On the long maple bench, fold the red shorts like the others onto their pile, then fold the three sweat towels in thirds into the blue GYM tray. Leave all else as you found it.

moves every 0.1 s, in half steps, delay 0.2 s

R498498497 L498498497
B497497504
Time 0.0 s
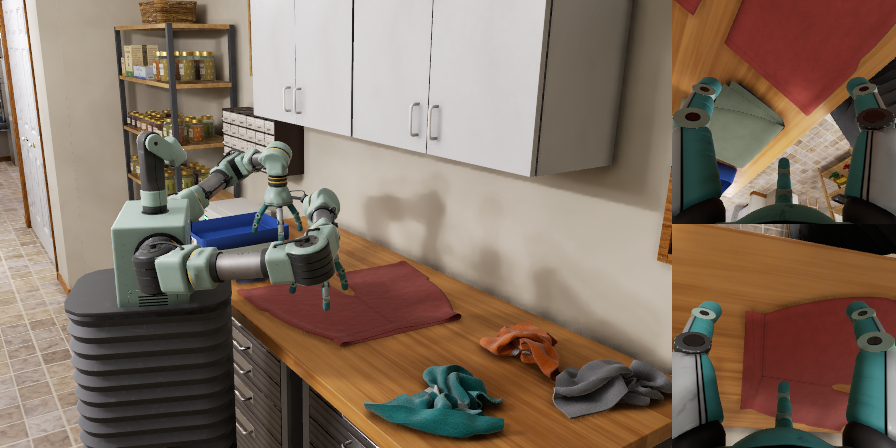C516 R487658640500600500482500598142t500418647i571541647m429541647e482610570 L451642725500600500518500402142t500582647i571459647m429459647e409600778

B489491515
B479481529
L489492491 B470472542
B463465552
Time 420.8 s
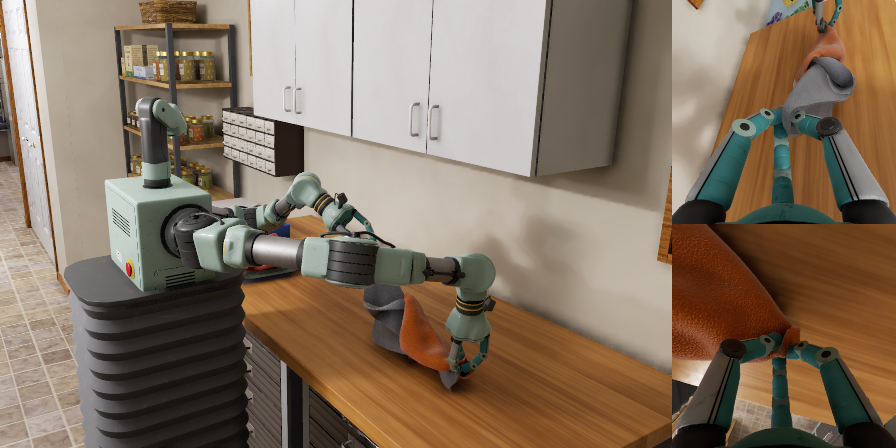C516 R568670566502598517531516406007t500489645i496508641m485501645e503596527 L518628651572553455447500415000t500509648i506495648m496494648e430633717

Rt500477501i534511505m482516503
Rt500485501i521509502m486509502
Rt500495500i508503500m495503500
Rt500501500i501500500m499500500
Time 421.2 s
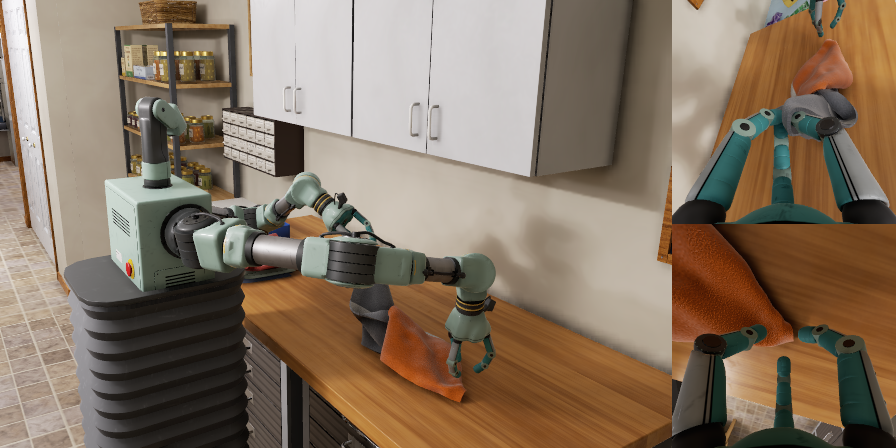C516 R568670566502598517532516406049t500466646i527516646m472516647e503596527 L518627651572553455447500415000t500509648i506495648m496494648e430633717

hold
Ri499500500
hold
hold
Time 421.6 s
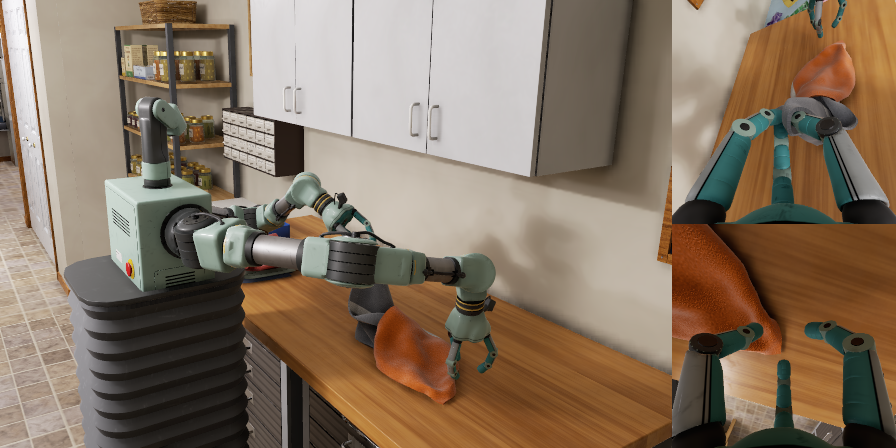C516 R568670566502598517532516406054t500465646i531517646m470517647e503596527 L518627651572553455447500415000t500509648i506495648m496494648e430633717

hold
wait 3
R497492500
R499480496
R501464494
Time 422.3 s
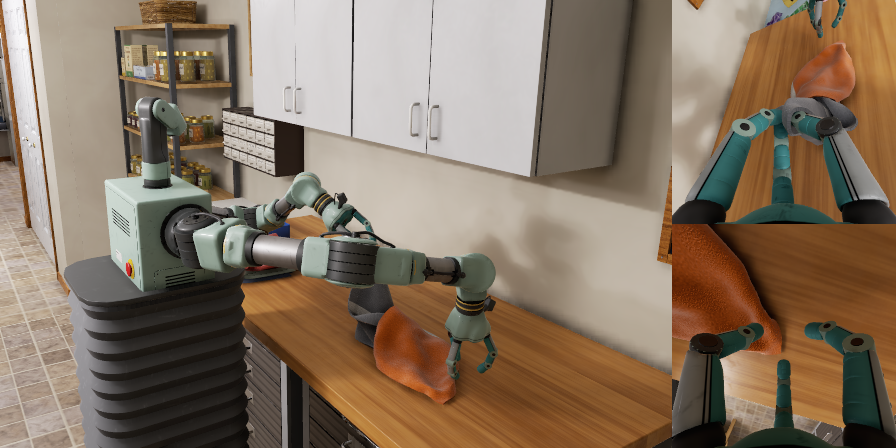C516 R568670566502598517532516406054t500465646i531517646m470517647e503596527 L518627651572553455447500415000t500509648i506495648m496494648e430633717

R501444494e504476509
R499428496e505468511
R499416498
R496418498
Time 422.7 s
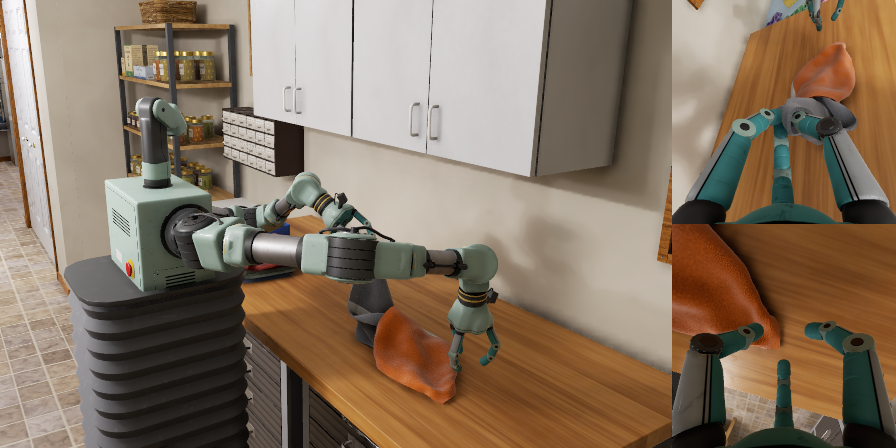C516 R569665565502598517532515406054t500465646i531517646m470517647e502593527 L518627651572553455447500415000t500509648i506495648m496494648e430633717

R494432499
R496450501
R497472502
hold
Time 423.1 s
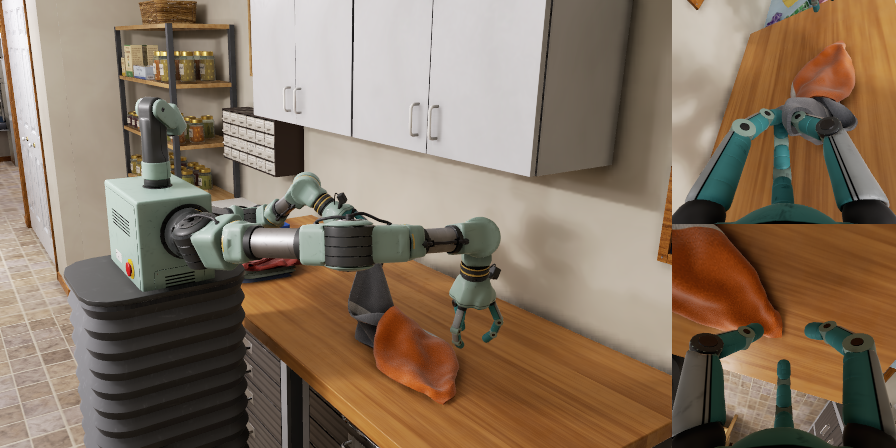C516 R569650564503598517532516406054t500465646i531517646m470517647e501587527 L518627651572553455447500415000t500509648i506495648m496494648e430633717

hold
hold
R494496499
hold
R494494502
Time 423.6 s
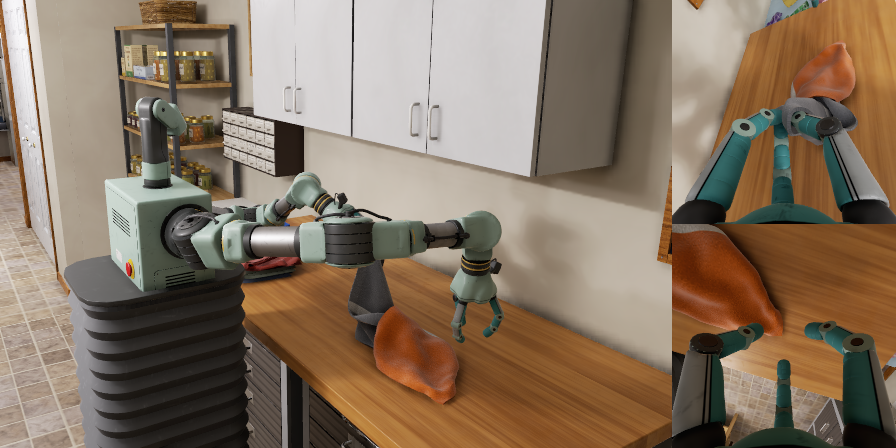C516 R569648565502598517532516406054t500465646i531517646m470517647e501586527 L518628651572553455447500415000t500509648i506495648m496494648e430633717

hold
hold
R494496502
hold
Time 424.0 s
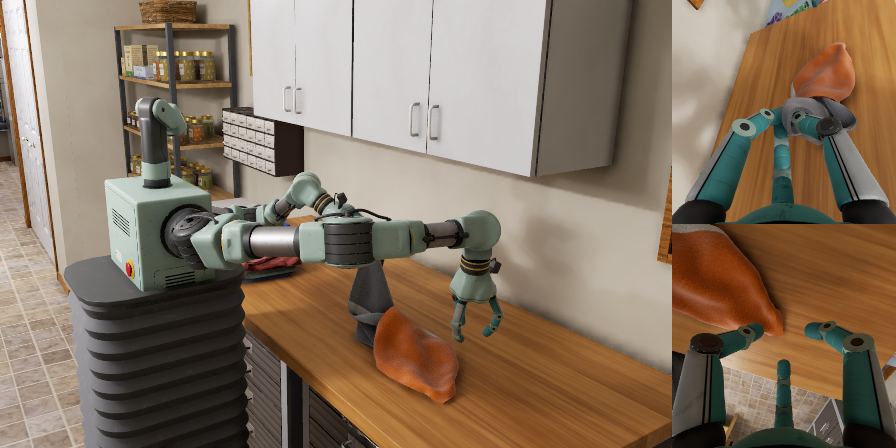C516 R569647565502598517532516406054t500465646i531517646m470517647e501586527 L518627651572553455447500415000t500509648i506495648m496494648e430633717

hold
R492484506502506503500 L492486506501496502500
R488470514505512507500 L489472512501494504500
R481454525507520510500 L483454521502490506500e510460510
R476444532509526513500 L478442528501488509500e511448512
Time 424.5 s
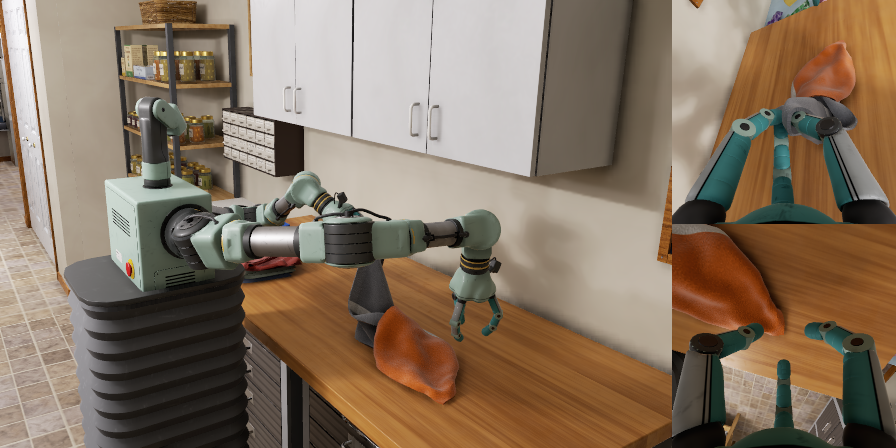C516 R568646565501598518529517406054t500465646i531517646m470517647e501586527 L517626651572554456448500414000t500509648i506495648m496494648e430633717

R472440537510530515500 L474436533502488510500
R471440539511532516500 L474434533502488510500
R470446541511532516500 L474440533502486510500
R469452543513530515500 L476442529504486512500
